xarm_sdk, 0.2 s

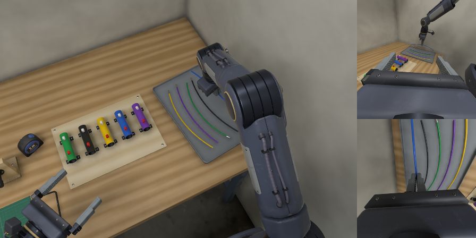R 546 -428 112, 2 -24 -97, -2 97 -24, 4. L 465 105 256, 29 -95 -7, -96 -29 2, 110. Camera 144 40 989, 39 -29 -87, -60 -80 0
right.set_servo_cartesian([546.3, -428.3, 111.9, -166.1, 1.0, -178.5])
right.set_gripper_position(30)
left.set_servo_cartesian([464.6, 104.7, 256.3, 165.5, -85.8, -58.5])
left.set_gripper_position(850)

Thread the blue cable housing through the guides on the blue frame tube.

right.set_servo_cartesian([542.5, -398.7, 116.4, -157.0, 0.6, -166.0])
right.set_gripper_position(0)
left.set_servo_cartesian([464.9, 105.6, 255.7, 166.2, -85.9, -59.2])
